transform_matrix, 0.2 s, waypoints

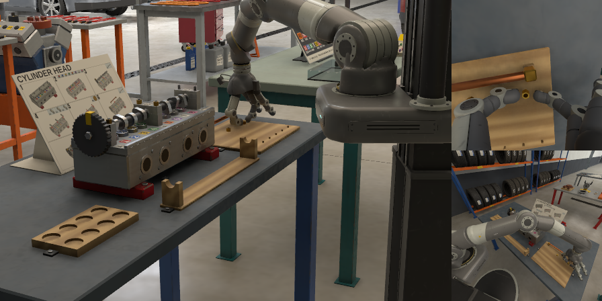R 347 -677 17, -3 -4 -100, -61 -79 5, 23, tips 0 -24 158, 30 124 157, 0 22 160, -30 123 159. Base. Camera 327 1646 614, 3 -96 -29, -100 -3 -1
matrix: 0.790 -0.612 -0.034 0.347 -0.613 -0.789 -0.039 -0.677 -0.003 0.052 -0.999 0.017; gripper: 0.023; thumb: 0.000 -0.024 0.158; index: 0.030 0.124 0.157; middle: 0.000 0.022 0.160; ring: -0.030 0.123 0.159
base: 0.000 0.000 0.000

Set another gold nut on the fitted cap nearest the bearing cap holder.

matrix: 0.790 -0.612 -0.035 0.347 -0.613 -0.789 -0.039 -0.678 -0.004 0.053 -0.999 0.016; gripper: 0.014; thumb: 0.000 -0.019 0.158; middle: 0.000 0.017 0.160; ring: -0.030 0.125 0.156
